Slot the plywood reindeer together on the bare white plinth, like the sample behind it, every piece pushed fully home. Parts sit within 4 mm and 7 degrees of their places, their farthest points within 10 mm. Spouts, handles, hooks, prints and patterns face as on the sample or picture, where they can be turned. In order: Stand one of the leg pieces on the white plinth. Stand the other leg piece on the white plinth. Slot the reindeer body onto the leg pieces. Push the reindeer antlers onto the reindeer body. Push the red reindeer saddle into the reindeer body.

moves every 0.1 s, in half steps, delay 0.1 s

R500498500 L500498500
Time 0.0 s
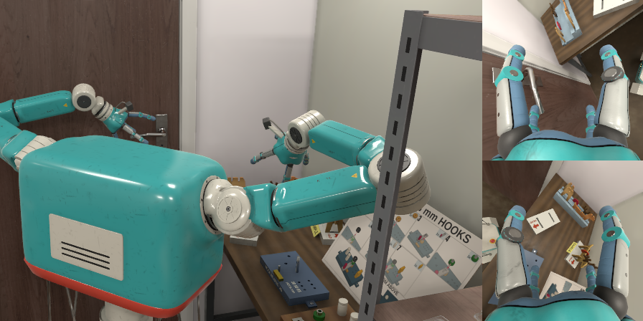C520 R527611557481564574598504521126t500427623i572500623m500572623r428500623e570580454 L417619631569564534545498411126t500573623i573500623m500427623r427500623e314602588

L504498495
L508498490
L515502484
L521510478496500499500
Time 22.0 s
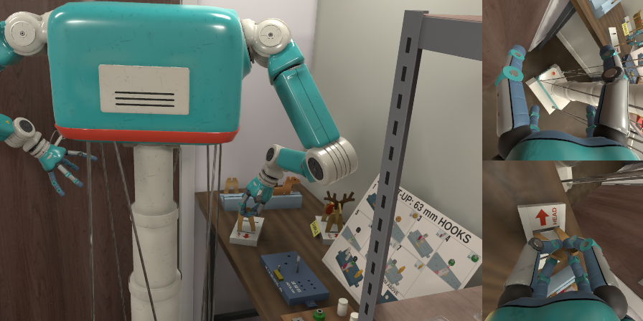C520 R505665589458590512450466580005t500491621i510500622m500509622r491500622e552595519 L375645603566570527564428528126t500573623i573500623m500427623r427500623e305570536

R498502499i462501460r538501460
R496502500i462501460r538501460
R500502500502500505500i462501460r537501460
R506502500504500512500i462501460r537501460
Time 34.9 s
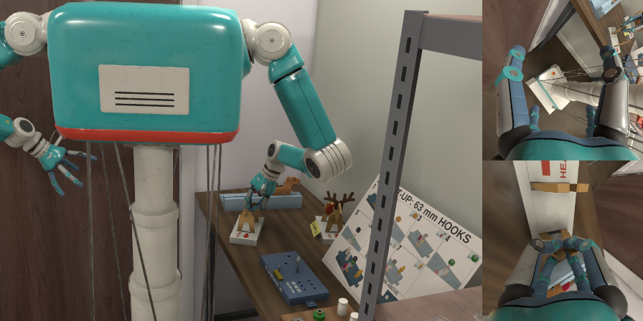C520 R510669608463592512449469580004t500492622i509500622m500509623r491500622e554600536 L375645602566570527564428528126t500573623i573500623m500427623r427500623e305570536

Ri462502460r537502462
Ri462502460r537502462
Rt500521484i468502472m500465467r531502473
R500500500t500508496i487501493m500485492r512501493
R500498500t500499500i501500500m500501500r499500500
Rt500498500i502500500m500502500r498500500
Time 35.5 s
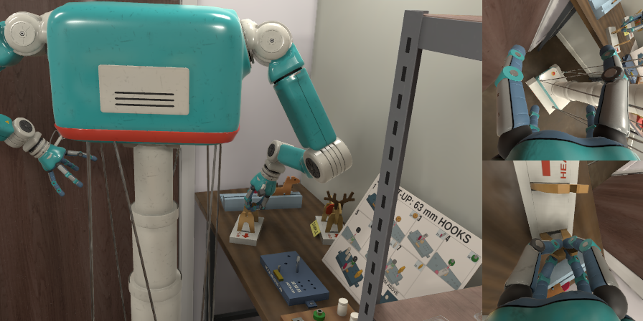C520 R510669608463592512449469580006t500491622i510500622m500510623r490500622e554600536 L375645602566570527564428528126t500573623i573500623m500427623r427500623e305570536

R500498500t500497500i503500500m500503500r497500500
Rt500497499i504500499m500503499r497500499
Rt500487500i513500500m500514499r487500500
Rt500480500i519500500m500520499r481500500
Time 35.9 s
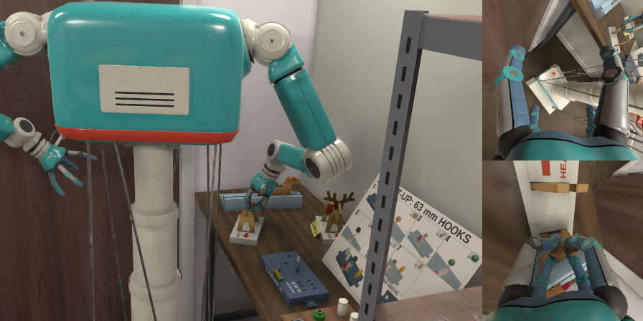C520 R510669608463592512449469580014t500487622i514500622m500514623r486500622e554600537 L375645603566570527564428528126t500573623i573500623m500427623r427500623e305570536

Rt500485501i514500501m500515500r486500501
R501492498t500494501m500507501
R501486498e498500495
R500476500e500498496
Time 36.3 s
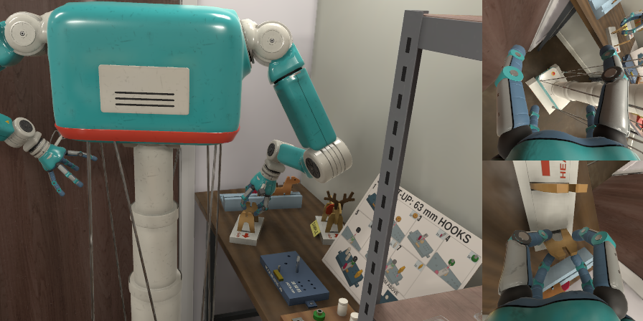C520 R510668608463592512449470580046t500470623i529500623m500530623r471500623e554600536 L375645603566570527564428528126t500573623i573500623m500427623r427500623e305570536

R499466502e505496498
R503462508502498494500
R507462515504496489500
R515466529508494484500
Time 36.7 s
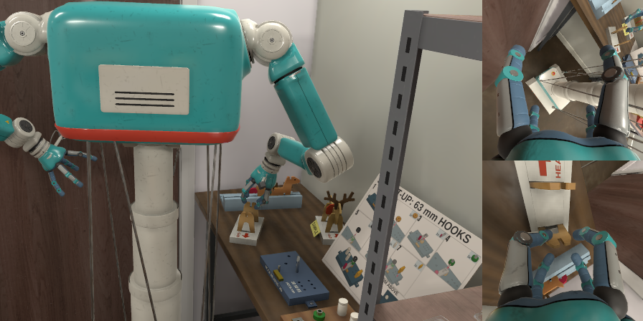C520 R511661609466593513447470579045t500471623i529500623m500529624r471500623e555599537 L375645603566570527564428528126t500573623i573500623m500427623r427500623e305570536

R520470542510492478500
R527476558510488474500
R534482569509484471500
R540486580506480474500
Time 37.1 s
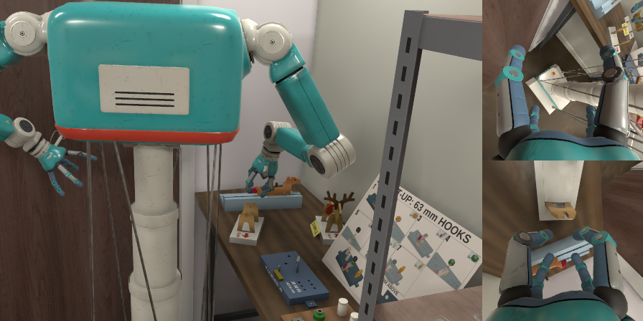C520 R516656620481597518436474573045t500471623i529500623m500529624r471500623e558598548 L375645603566570527564428528126t500573623i573500623m500427623r427500623e305570536

R542490587500478477500
R542498585495478481500
R540504580489480485500
R533510564483484489500
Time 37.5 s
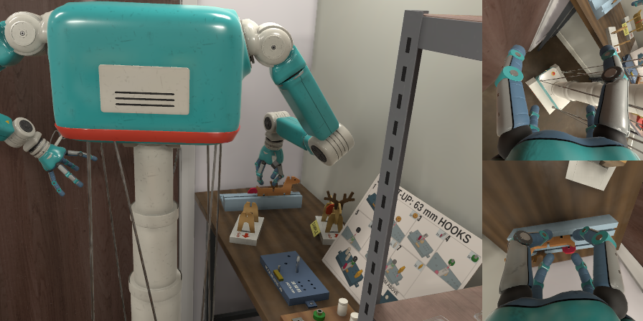C520 R526655639495599514422487561045t500471623i529500623m500529624r471500623e560595569 L375645603566570527564428528126t500573623i573500623m500427623r427500623e305570536

R523512545481488493500
R513510527484492496500
R504506512490494498500
R501502503496498499500
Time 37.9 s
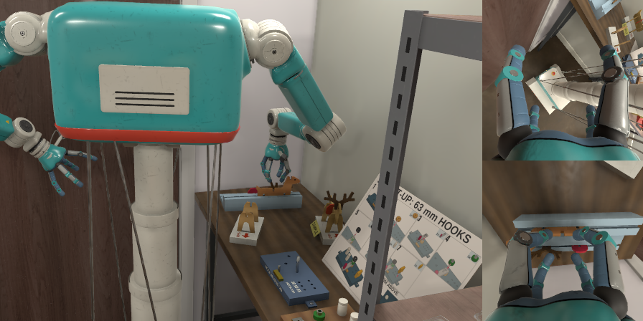C520 R530658647499600501416499555045t500471623i529500623m500529624r471500623e557593581 L375645603566570527564428528126t500573623i573500623m500427623r427500623e305570536

hold
hold
R500496500500500500500
R500498500t500505499i496500500m500494499r504500500
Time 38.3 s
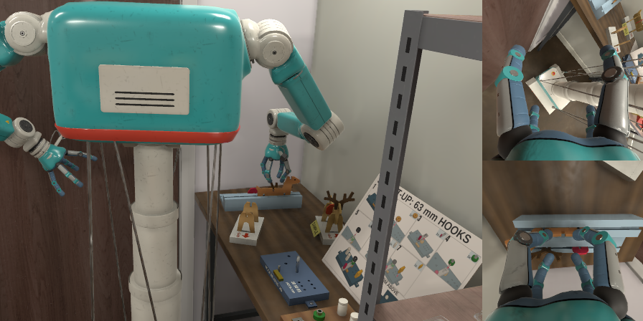C520 R530659647500600500416500554045t500471623i529500623m500529624r471500623e556593581 L375645603566570527564428528126t500573623i573500623m500427623r427500623e305570536

R500506500t500506499
R499516497t500505500i496500500m500494500r505500500
R499526497499500497500t500504500i496500500m500495500r505500500
R499532497t500504500i496500500m500495500r505500500
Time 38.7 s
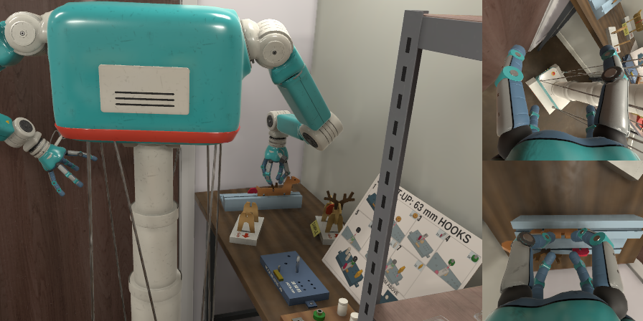C520 R530662647500600499416501554033t500477623i525500623m500523623r476500623e555593581 L375645603566570527564428528126t500573623i573500623m500427623r427500623e305570536

R498532499t500505500i496500500m500494500r505500500
R501528498t500504500i495500500m500495500r505500500
R501518498t500504500i495500500m500495500r505500500
R501510498t500504500i495500500m500494500r505500500
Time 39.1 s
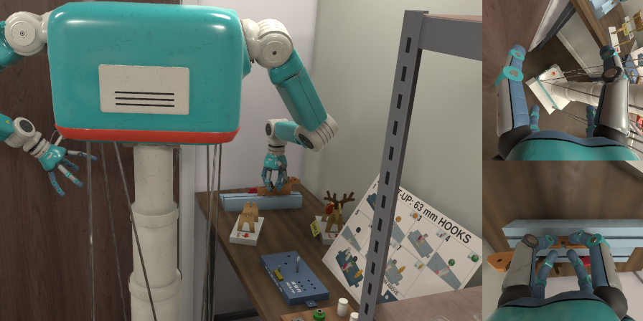C520 R530669647501600499416501554022t500482623i520500623m500517623r481500623e553595582 L375645603566570527564428528126t500573623i573500623m500427623r427500623e305570536

Rt500504500i495500500m500494500r505500500
Rt500504500i495500500m500494500r505500500
R498498499t500504500i495500500m500494500r505500500
Rt500505500i495500500m500494499r505500500
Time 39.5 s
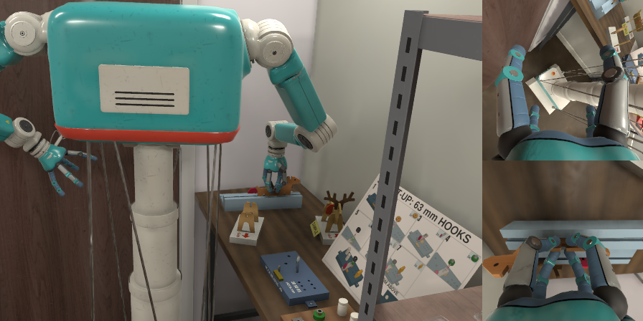C520 R530669647501600499416501554011t500487623i514500623m500511624r487500623e552595582 L375645603566570527564428528126t500573623i573500623m500427623r427500623e305570536

Rt500499500i495500500m500499499r505500500
Rt500499500i500500499
Rt500513493i482500489m500479488r518500489
Rt500526482i467500473m500465471r532500472
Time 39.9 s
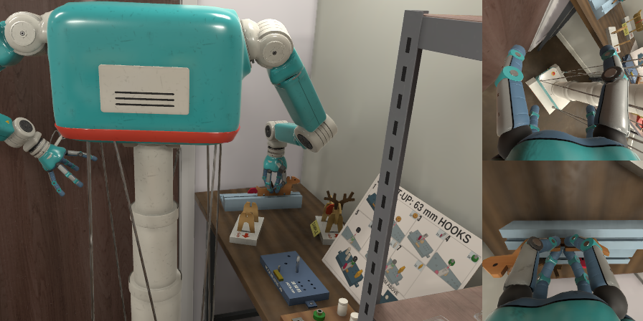C520 R530669647501600499416501554008t500488623i512500623m500509623r491500623e552595582 L375645603566570527564428528126t500573623i573500623m500427623r427500623e305570536

Rt500532473i460500459m500459457r539500458
Rt500530474i461500460r537500460
R501496498t500529475
R501486498
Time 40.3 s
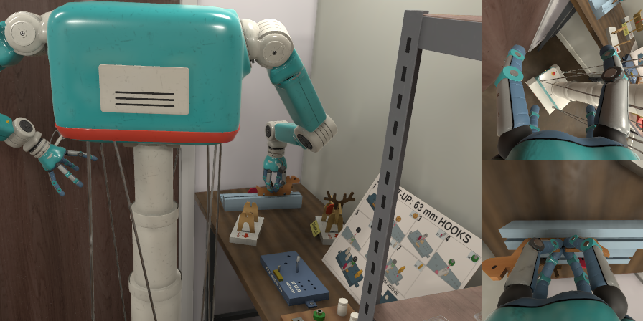C520 R530669647501600499416501554004t500491622i511500622m500508623r492500622e552595582 L375645603566570527564428528126t500573623i573500623m500427623r427500623e305570536

R501478496t500528476
R500478494502502501500
R497482492504506500500
R494480487507512498500
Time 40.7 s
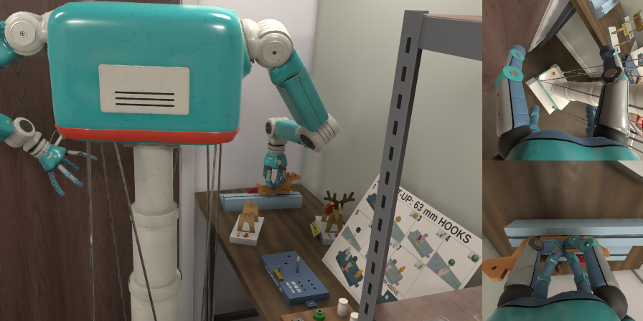C520 R530666646501600501417500556004t500491621i511500622m500508623r492500622e554595580 L375645603566570527564428528126t500573623i573500623m500427623r427500623e305570536

R492478482509520499500
R490478477511526500500e499516457
R487480472512532502500
R486482469512534502500
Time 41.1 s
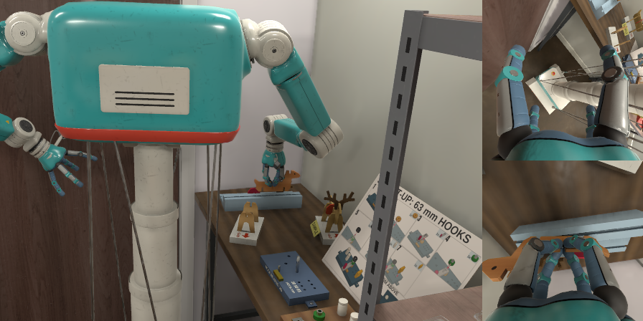C520 R528661642501600509430495571004t500491621i511500622m500508623r492500622e555597571 L375645603566570527564428528126t500573623i573500623m500427623r427500623e305570536

R486484469512536502500
R484486468509536504500
R484486468506536507500
R484488468504536506500
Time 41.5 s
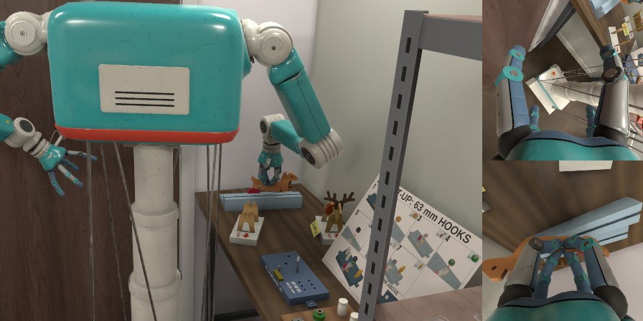C520 R524658635502599516452487587004t500491621i511500622m500508623r492500622e553601561 L375645603566570527564428528126t500573623i573500623m500427623r427500623e305570536

R484488468502536505500
R484488468502536507500
R485488466502538507500
R485490466500538506500
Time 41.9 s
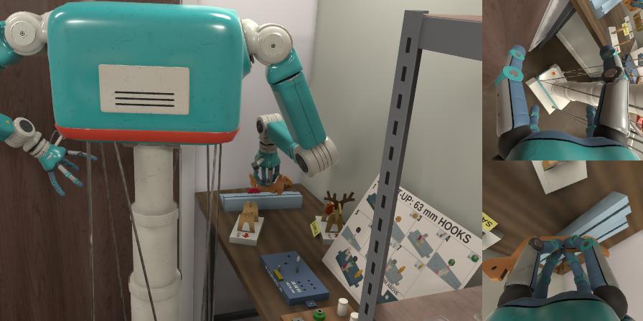C520 R521656628502599517480484597004t500491621i511500622m500508623r492500622e548604552 L375645603566570527564428528126t500573623i573500623m500427623r427500623e305570536

R485490466499536508500
R484490468499536508500
R485490466498536506500
R483490466498536506500
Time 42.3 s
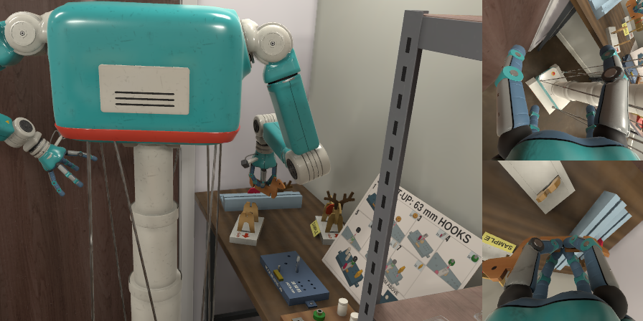C520 R518654621501599516509484598004t500491621i511500622m500508623r492500622e541607544 L375645603566570527564428528126t500573623i573500623m500427623r427500623e305570536

R482492468498536506500
R484492468495536507500
R486492469493536506500
R486494469490536505500
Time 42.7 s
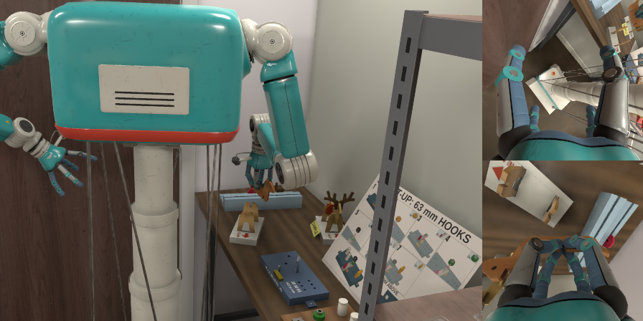C520 R515652614500599512537488592004t500491621i511500622m500508623r492500622e533608538 L375645603566570527564428528126t500573623i573500623m500427623r427500623e305570536

R484494468488536504500
R484494470490536503500
R486496469491536501500t501528477i461500459m501460458r538500459
R485500466491536501500
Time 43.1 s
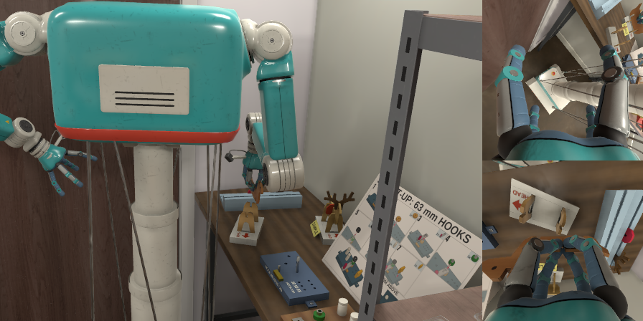C520 R512651607500600504561496579004t500491622i511500622m500508623r492500622e524609534 L375645603566570527564428528126t500573623i573500623m500427623r427500623e305570536

R484502468493536502500
R487504473497532501500t501528477m501460458
R491506479497528501500t501528477m501460458
R493508485497520501500t501528477m501460458
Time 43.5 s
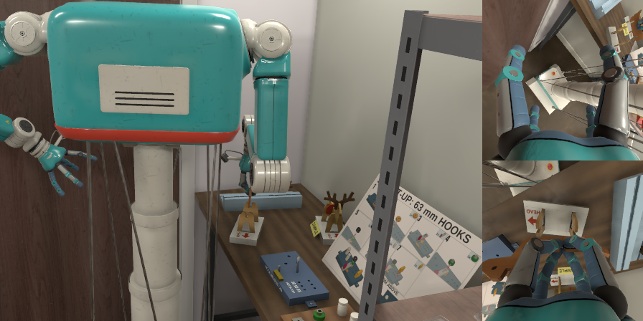C520 R509653600500600501579500561004t500491622i511500622m500508623r492500622e516608529 L375645603566570527564428528126t500573623i573500623m500427623r427500623e305570536

R497506492500512500500t501528477m501460458
Rt501528477m501460458
R501498498500502500500m501460458
Rt501528478m502460458
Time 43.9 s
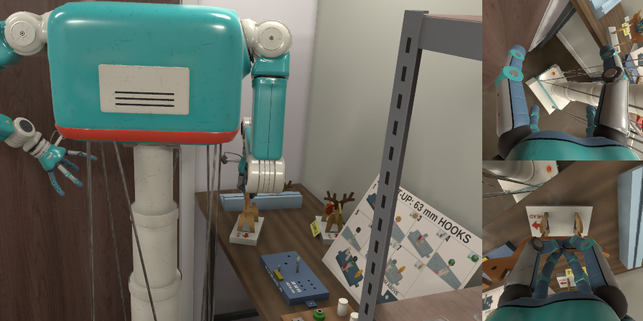C520 R508654599500600501583500556004t500491622i511500622m500508623r492500622e515608528 L375645603566570527564428528126t500573623i573500623m500427623r427500623e305570536

Rt501528478m502460458
Rt501528478m502460458
R499502502501500498500m502460458
R499506502500500496500t501528477m502460458
R501508503500500494500m502460458
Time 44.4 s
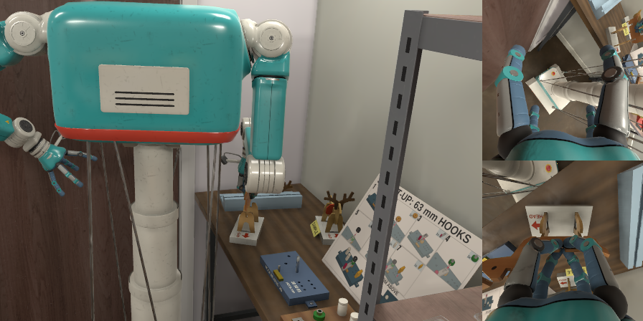C520 R508654600502600500583498556004t500491622i511500622m500508623r492500622e514608528 L375645603566570527564428528126t500573623i573500623m500427623r427500623e305570536

R501508503t501528478m502460458
R502506501501500498500t501528478m502460458
R500506500t501528478m502460458
R500506500t501528478m502460458
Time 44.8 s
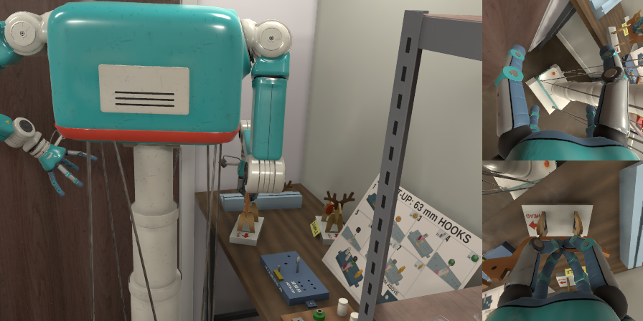C520 R509656600504600501582496556004t500491622i511500622m500508623r492500622e514608528 L375645603566570527564428528126t500573623i573500623m500427623r427500623e305570536

R500506500t501528478m502460458
R501508498t501528478m502460458
R501508496t501528478m502460458
Rt501528477i461501459m502460458
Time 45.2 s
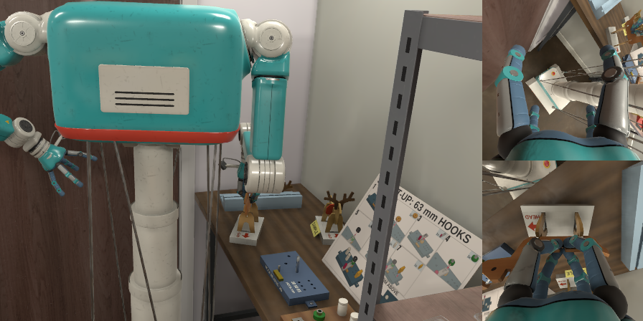C520 R509658600504600501582496556004t500491622i511500622m500508623r492500622e514608528 L375645602566570527564428528126t500573623i573500623m500427623r427500623e305570536

Rt501528478i461501459m502460458
Rt501528478i461501459m502460458r537501459
Rt501528478i461501459m502460458r537501459
Rt501528478i461501459m502460458r537501459
R502506501t501528478i461501459m502460458r537501459
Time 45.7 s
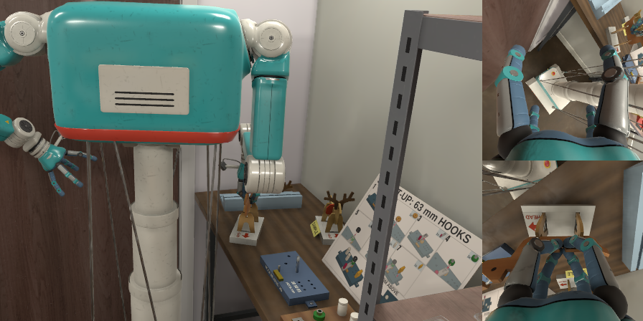C520 R509658600504600501582497556004t500491622i511500622m500508623r492500622e514608528 L375645602566570527564428528126t500573623i573500623m500427623r427500623e305570536

R500508500t501528478i461501459m502460458r537501459
R500512500t501528478i461501459m502460458r537501459
R501514498t501527478i461501459m502460458r537501459
R501516498t501527478i461501459m502460458r537501459
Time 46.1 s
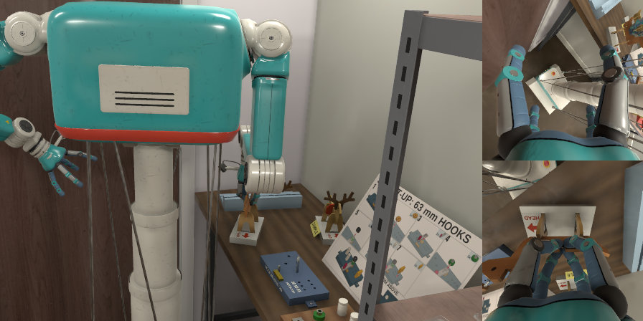C520 R509660600504600501582496556004t500491622i511500622m500508623r492500622e514608527 L375645603566570527564428528126t500573623i573500623m500427623r427500623e305570536

R500516500t501527478i461501459m502460458r537501459
R502518501t501527478i461501459m502460458r537501459
R502524501t500529475i461500460m500460456
R502528501
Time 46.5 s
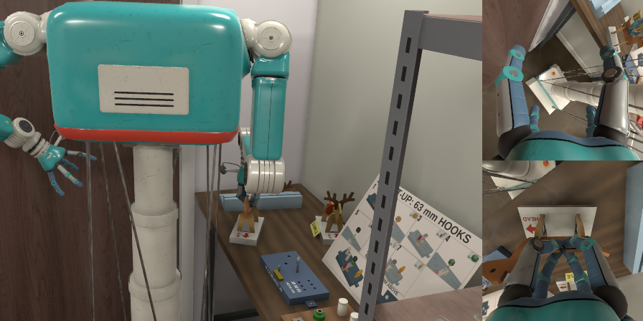C520 R509662600504600502582496557004t500491621i511500622m500508623r492500622e514608528 L375645602566570527564428528126t500573623i573500623m500427623r427500623e305570536

R501528498
R502520494
R502514494
R503512499
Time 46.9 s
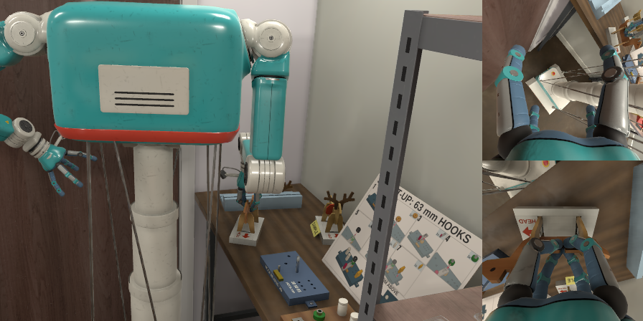C520 R509665600504600502582496557004t500491621i511500622m500508623r492500622e515608527 L375645602566570527564428528126t500573623i573500623m500427623r427500623e305570536

hold
hold
hold
hold
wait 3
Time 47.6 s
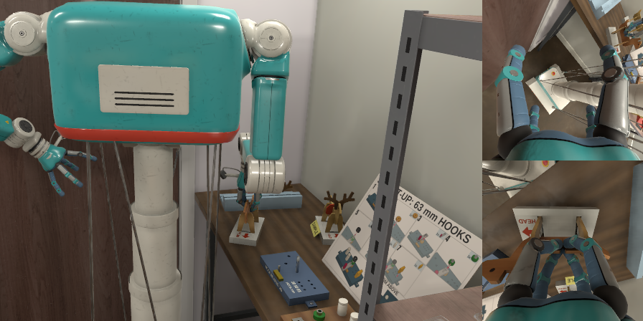C520 R509665600504600502582496557004t500491621i511500622m500508623r492500622e515608528 L375645602566570527564428528126t500573623i573500623m500427623r427500623e305570536

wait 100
Rt500528476r537500461
hold
hold
hold
R499504497t500520486i471500477m500469475r528500477
R499498497t500505497i492500496m500491496r508500496
Rt500499500i501500500m500501500r499500500
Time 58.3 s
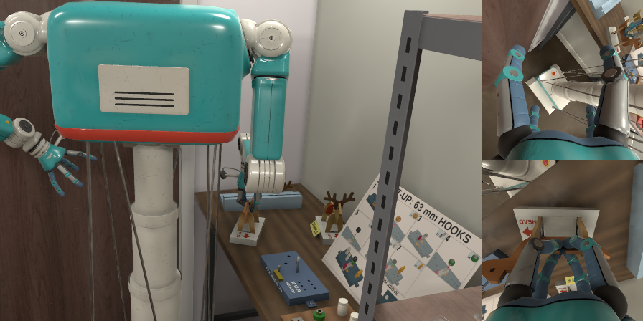C520 R509665600504600501582496556004t500491621i510500622m500508623r491500622e514608527 L375645603566570527564428528126t500573623i573500623m500427623r427500623e305570536

Rt500498500i503500500m500502500r498500500
Rt500497500i504500500m500503500r497500500
Rt500495500i505500500m500506499r494500500
Rt500484501i516500501m500518499r483500500
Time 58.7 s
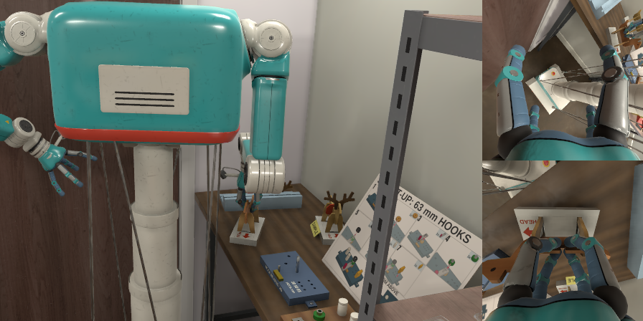C520 R509665599504600501582496556012t500487622i514500622m500512624r488500623e514608527 L375645603566570527564428528126t500573623i573500623m500427623r427500623e305570536

R499496502t500480501i515500501m500520499r482500500
R499492502t500488500m500513500r487500500
R500486500t500497500i505500500
R500476500
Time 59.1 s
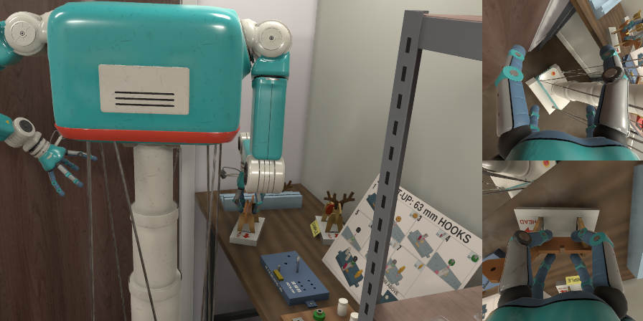C520 R509664600504600501582496557046t500470623i528500623m500529623r472500623e514608528 L375645603566570527564428528126t500573623i573500623m500427623r427500623e305570536

R501468503
R503464510503494499500
R507466515506488500500
R510472523510482502500
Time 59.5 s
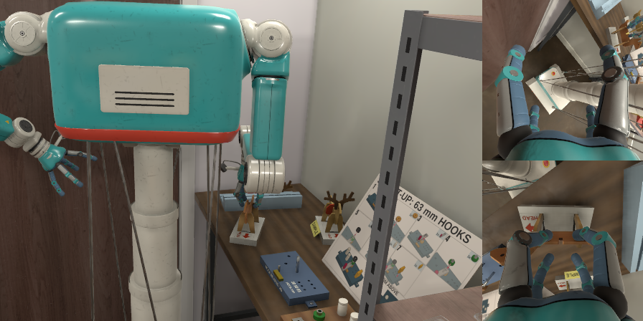C520 R509658601504600503581495559045t500471623i529500623m500529623r471500623e516608528 L375645603566570527564428528126t500573623i573500623m500427623r427500623e305570536

R515480529513478501500
R516486532517474500500
R517490534520472499500
R517494534520470497500
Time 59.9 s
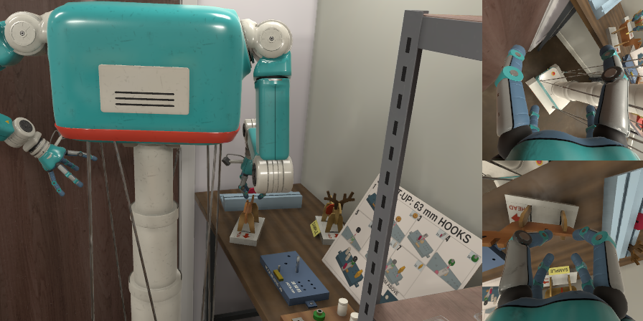C520 R512654608502599514569488571045t500471623i529500623m500529623r471500623e523608530 L375645603566570527564428528126t500573623i573500623m500427623r427500623e305570536

R517494534519470495500
R516494536516470491500
R517496539514470491500
R519498539512470490500
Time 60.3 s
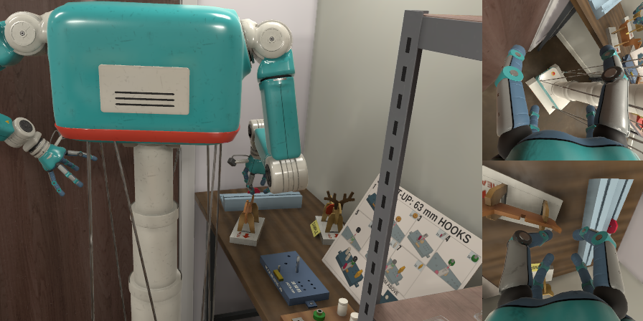C520 R516653616502596528550475583045t500471623i529500623m500529623r471500623e531607532 L375645603566570527564428528126t500573623i573500623m500427623r427500623e305570536

R518498541511468489500
R520498542509468486500
R520496542508468486500
R520498542506468485500
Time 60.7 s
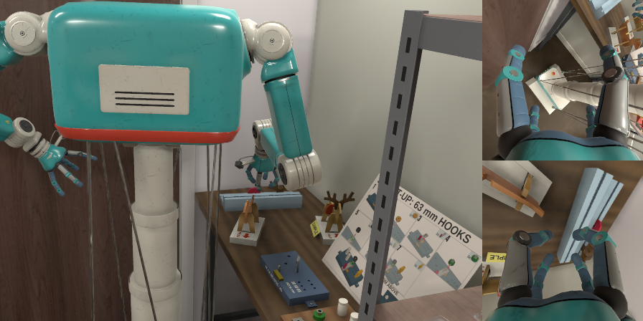C520 R520653626503593536525465590045t500471623i529500623m500529623r471500623e540606539 L375645603566570527564428528126t500573623i573500623m500427623r427500623e305570536

R520500542506470485500
R520498544504468484500
R520500544502468484500
R520502544502468484500
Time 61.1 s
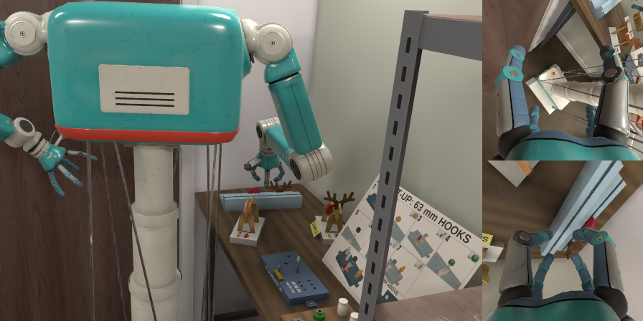C520 R524654636504592540498460592045t500471623i529500623m500529623r471500623e548604548 L375645603566570527564428528126t500573623i573500623m500427623r427500623e305570536

R520502542502468484500
R520502542500468483500
R520502542499470485500
R520504544495470485500
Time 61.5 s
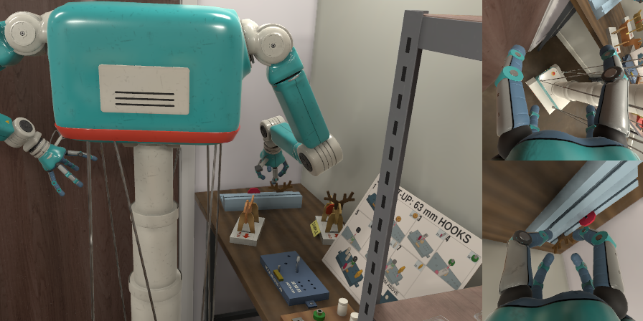C520 R528655645506591542471462588045t500471623i529500623m500529623r471500623e554601558 L375645603566570527564428528126t500573623i573500623m500427623r427500623e305570536

R520504544493470485500
R518504541490470488500
R519506539487470489500
R517506539485470490500
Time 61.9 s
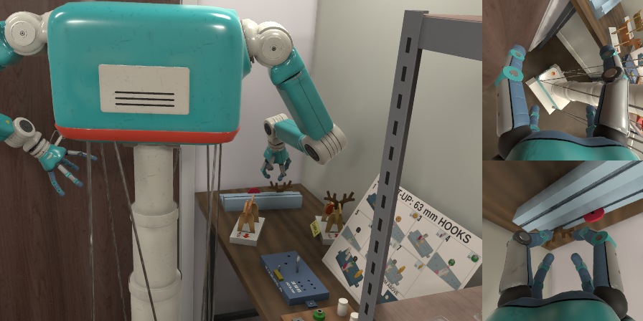C520 R532657655506593537447472580045t500471623i529500623m500529623r471500623e557596571 L375645603566570527564428528126t500573623i573500623m500427623r427500623e305570536

R515508538481470493500
R516510536478472496500
R515512534477474498500
R513512528477476500500
